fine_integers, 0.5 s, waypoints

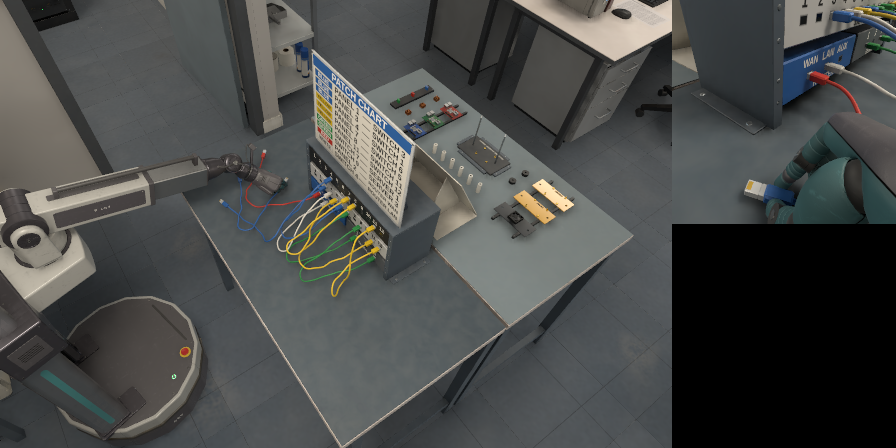R 798 -231 14, 58 8 -81, 14 -99 0, 0, tips 14 38 121, 16 62 122, 7 33 70, -8 28 64, -17 31 56. Base. Camera 29 -1194 1400, 44 40 -80, 67 -74 0
79760,-23051,1444,-29423,-2009,-9445,0,1365,3829,12063,1591,6167,12214,681,3275,7001,-802,2847,6382,-1703,3090,5600,0,0,0

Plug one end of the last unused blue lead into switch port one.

80056,-23018,896,-29436,-1994,-9440,0,1763,5623,11266,1887,4265,11664,679,3283,6972,-827,2860,6243,-1683,3085,5647,12,47,1
